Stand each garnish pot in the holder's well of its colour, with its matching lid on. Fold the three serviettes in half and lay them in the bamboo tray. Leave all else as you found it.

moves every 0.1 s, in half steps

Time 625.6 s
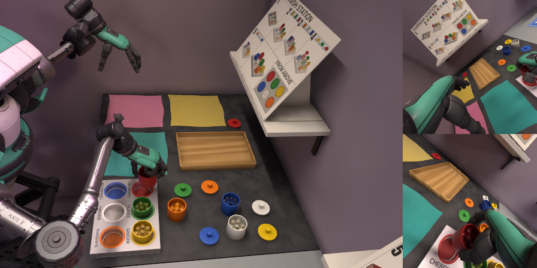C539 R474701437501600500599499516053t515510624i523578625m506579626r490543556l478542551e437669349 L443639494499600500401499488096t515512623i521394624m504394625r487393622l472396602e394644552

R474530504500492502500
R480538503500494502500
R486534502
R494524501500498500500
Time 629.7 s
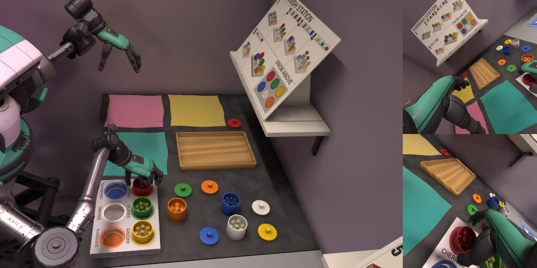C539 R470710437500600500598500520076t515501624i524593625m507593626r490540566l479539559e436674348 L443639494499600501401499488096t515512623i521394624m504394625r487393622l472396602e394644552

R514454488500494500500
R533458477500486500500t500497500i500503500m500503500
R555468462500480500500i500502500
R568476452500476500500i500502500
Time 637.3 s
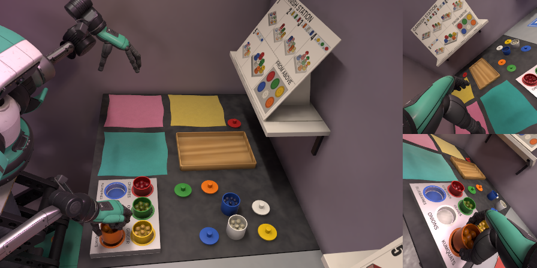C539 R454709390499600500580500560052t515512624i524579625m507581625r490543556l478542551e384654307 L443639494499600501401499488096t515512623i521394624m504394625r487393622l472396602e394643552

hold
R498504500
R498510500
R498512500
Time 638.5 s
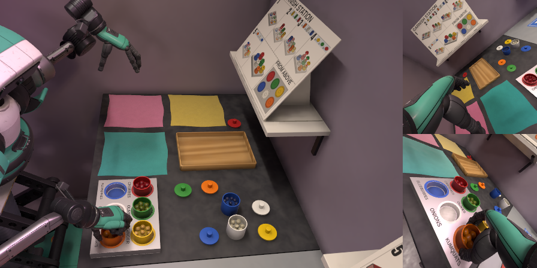C539 R453715390500600500580500560052t516512624i524579625m506581625r490543556l478542551e385655307 L443639494499600501401499488096t515512623i521394624m504394625r487393622l472396602e394643552

hold
Rt500508500i500497500m500496500
Rt501500500i500501500m500499500
Rt501499500i500501500m500501500
Rt501499500i500502500m500502500
Rt500498500i500502500m500502500
Rt500498500i500503500m500503500
Rt500493500i500509500m500508500r500498504l500499503
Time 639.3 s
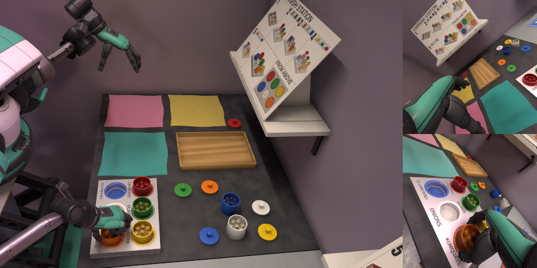C539 R453715390500600500580500560058t515509625i524582625m506584626r490543556l478542551e385655307 L443639494499600501401499488096t515512623i521394624m504394625r487393622l472396602e394644552

R500500500t500494500i500509500r500499503
Rr500498507l501498506
Rr500500504l501499503
Rr500500504l500500502
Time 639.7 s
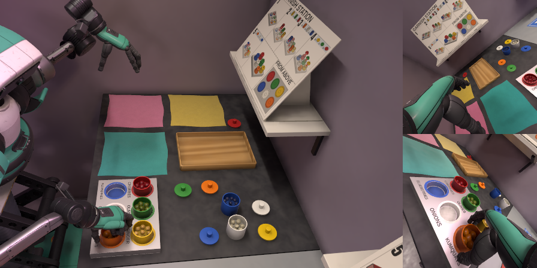C539 R453716390500600500580500560072t515503625i524590625m506591626r490541562l479540556e385655307 L443639494499600501401499488096t515512623i521394624m504394625r487393622l472396602e394644552

Rr500500502l500500502
Rr500500502
hold
Rr500499501l500500502
R500492500r500499501
R500478500
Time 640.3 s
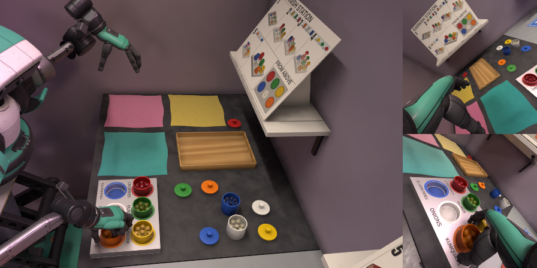C539 R453715390500600500580500560072t515503624i524590625m506591626r490541565l478539559e385655307 L443639494499600501401499488096t515512623i521394624m504394625r487393622l472396602e394644552

R500462500r500499501l501500501
R500450500r500500501
R512444502500504500500t500499500i499502500m500501500
R539444506500508500500
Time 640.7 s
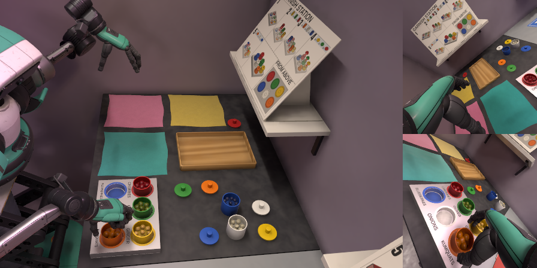C539 R454706390500600500581500559073t515503624i524591625m506591626r490540566l479539560e385654307 L443638494499600501401499488096t515512623i521394624m504394625r487393622l472396602e394643552

R568452512500514500500t500497500i500503500m500503500
R589466515500518500500t500498500
R597482516500520500500t500498500i500502500m500503500e587530530
R597492514500520500500
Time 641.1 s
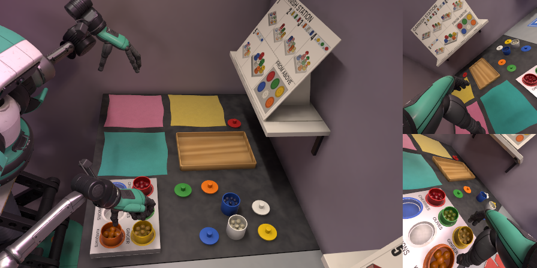C539 R471698393499600500587501549078t515500624i524594626m506594626r490540566l479539560e401661312 L443639494499600501401499488096t515512623i521394624m504394625r487393622l472396602e394644552

R597498512500520498500t500498500i500501500
R597502514500522498500t500499500
R599504514500522498500t500499500i500501500m500501500
R601504514500522498500
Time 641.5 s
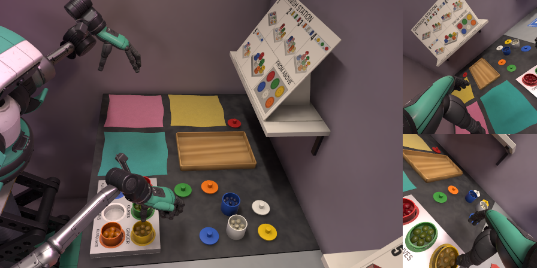C539 R491698396499600501593501536081t515499624i524595626m506595626r490540566l479539560e416665322 L443638494499600501401499488096t515512623i521394624m504394625r487393622l472396602e394644552

R601504512500522498500t500499500i500501500
R601504514500522498500
R599506512498522498500i500501500m500501500
R597506512497522496500
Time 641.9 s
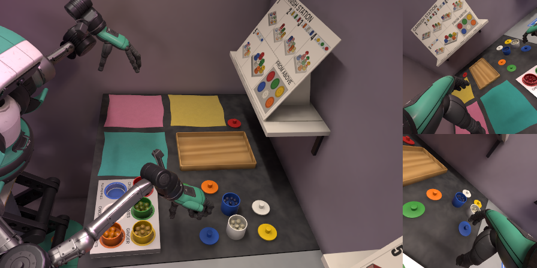C539 R512699399498600501598502521083t515498624i524596626m506596626r490540566l479539560e429667335 L443639494499600501401499488096t515512623i521394624m504394625r487393622l472396602e394644552

R594508511499520496500
R590508509499518496500
R584510508500516498500
R580510507500516498500
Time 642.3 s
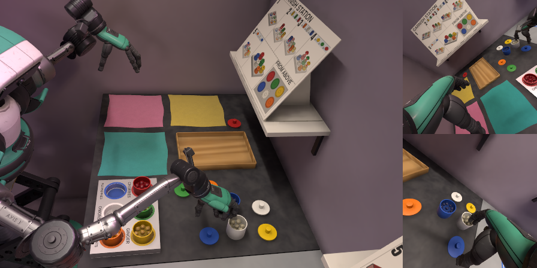C539 R530700402499600501600501508083t515498624i524596626m506596626r490540566l479539560e438666350 L443639494499600501401499488096t515512623i521394624m504394625r487393622l472396602e394644552

R576516505499514496500
R572522506497512496500
R559524506497510496500
R543518504
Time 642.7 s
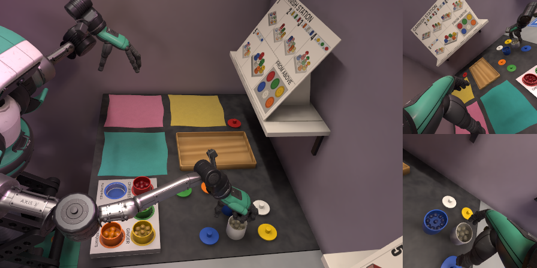C539 R545704404499600501600501499083t515498624i524596626m506596626r490540566l479539560e444664367 L443639494499600501401499488096t515512623i521394624m504394625r487393622l472396602e394644552

R526510498499504496500
R512504496
hold
hold
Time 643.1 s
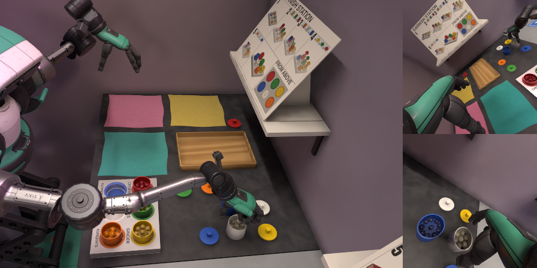C539 R548706404500600501600500498083t515498624i524596626m506596626r490540566l479539560e445663372 L443639494499600501401499488096t515512623i521394624m504394625r487393622l472396602e394644552

hold
R500500500
R500502500
R500510500
R502520500
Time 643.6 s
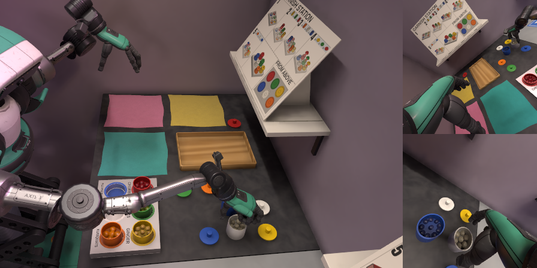C539 R548707404500600500600500498083t515498624i524596626m506596626r490540566l479539560e445664372 L443639494499600501401499488096t515512623i521394624m504394625r487393622l472396602e394644552

R502530502t500505501i500498501m500498500r500500499l500500499
R502534502498500500500t500502500i500498500m500499500r500499500
R500532500t500503500i500499500r500500499
R500528500500500500500t500506501i500497500m500497500r500500498l500500498
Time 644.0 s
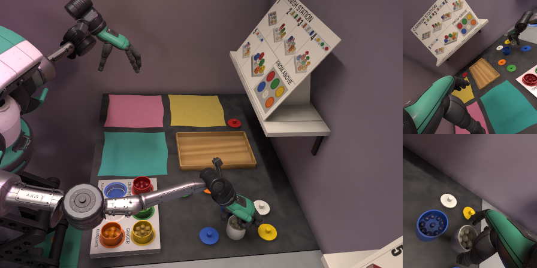C539 R549713404500600500600500498079t515500625i524594626m506595626r490540566l479539559e445666374 L443639494499600501401499488096t515512623i521394624m504394625r487393622l472396602e394644552

R500520498t500500499i500499500m500498500r500500501l500500501
R500512500t500503500r500500501l500499500
R500504500t500497499l500500501
hold
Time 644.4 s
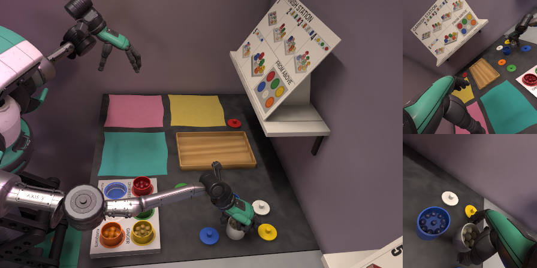C539 R549716404500600500600500498075t515503625i524593626m506593626r490540566l479539559e444667374 L443639494499600501401499488096t515512623i521394624m504394625r487393622l472396602e394644552

hold
Rt500503500i500499500m500498500
Rt500506500i500497499m500495499
hold
Rt500505500i500496500m500495500
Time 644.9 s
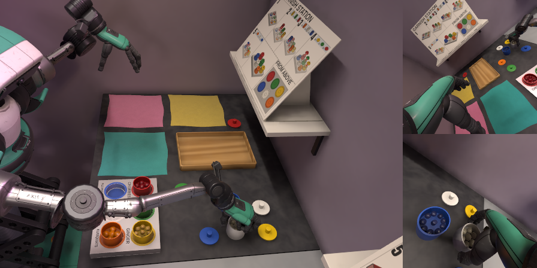C539 R549716404500600500600500498068t515506624i524590625m506589625r490540566l478539559e444667374 L443639494499600501401499488096t515512623i521394624m504394625r487393622l472396602e394644552

Rt500505500i500494500m500495500
Rt500505500i500494500m500495500
Rt500504500i500495500m500495500
Rt500504500i500495500m500495500
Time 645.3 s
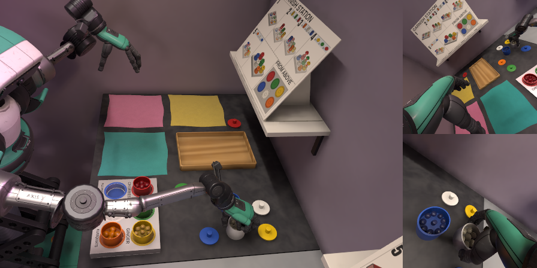C539 R549716404500600500600500498058t515510624i524584625m506583625r490540566l478539559e444667374 L443639494499600501401499488096t515512623i521394624m504394625r487393622l472396602e394644552

Rt500499500i500495500m500495500
Ri500495500m500501500
Ri500499500m500501500
Rt500507500i500499500m500498500
Rt500513499i500496500m500494499r500500497l501500498
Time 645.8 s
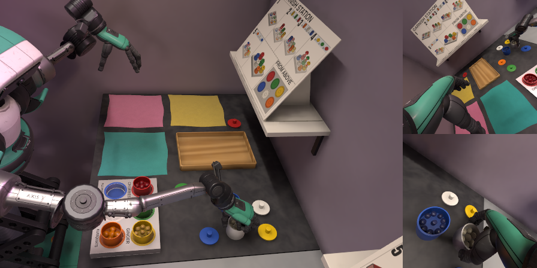C539 R549716404500600500600500498055t515511624i524580625m506582625r490540566l478539559e444667374 L443639494499600501401499488096t515512623i521394624m504394625r487393622l472396602e394644552

Rt500516499i499493500m500492499
Rr500500497l501500497
Rt501515499i499491499m500491499r500500497
Rr500500497l500500498
Rt501515498r500500497l500500498
